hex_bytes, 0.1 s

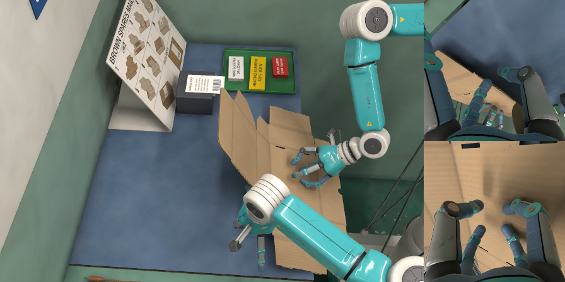R 237 1011 731, -76 65 4, 42 54 -73, 39, tips 0 -29 123, 23 0 121, 0 23 121, -28 0 123. L 97 944 528, -3 97 25, -99 0 -12, 15, tips 0 15 123, 96 0 109, 0 -14 123, -93 0 111. Base. Camera 1821, 0 77 64, 100 0 0

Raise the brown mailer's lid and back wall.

80080080080080080097980080080080D8008008008138018008008007E97397AE8168D4897E13800800800800800800800800800800800800800800800
